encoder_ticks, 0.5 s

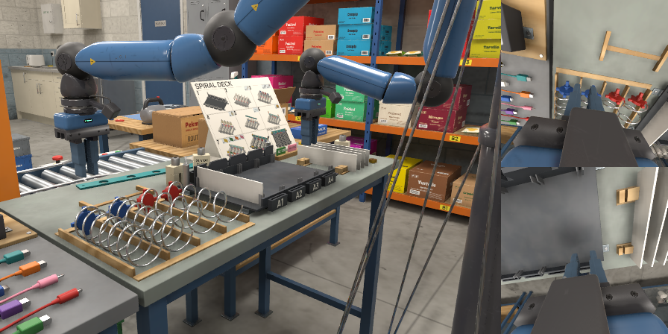R joints -16 -1 108 0 -107 16, 412 -119 965, 0 0 -100, 1 -100 0, 22. L joints 28 39 49 0 -89 -27, 590 482 971, 0 0 -100, 1 -100 0, 17. Torso joints 830. Base. Camera -222 920 1219, 61 -74 -27, -77 -64 1
1864,2037,3277,2049,829,2227,22,2361,2497,2610,2047,1036,1740,17,830,0,0,2048

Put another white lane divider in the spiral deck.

2080,2002,3271,2045,871,2010,22,2361,2498,2609,2047,1037,1741,17,830,0,0,2048
